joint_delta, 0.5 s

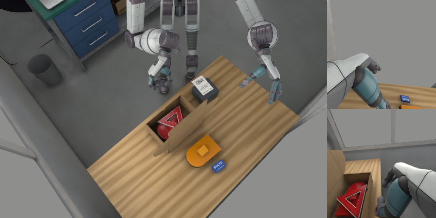R joints 26 13 -33 135 -28 -106 96, 568 -93 174, 52 26 -82, 45 -89 0, 17, tips 24 32 134, 25 84 136, 9 54 93. L joints 34 34 2 130 18 -91 86, 680 348 332, 58 -40 -71, -57 -82 0, 119, tips 21 14 152, 30 -128 154, 5 -129 155. Torso joints 517. Base. Camera 1166 -9 1287, -39 -6 -92, -3 100 -5

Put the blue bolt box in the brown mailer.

Rt500500500i500500500m500500500 Lt500500500i500499500m500500500 B496538466
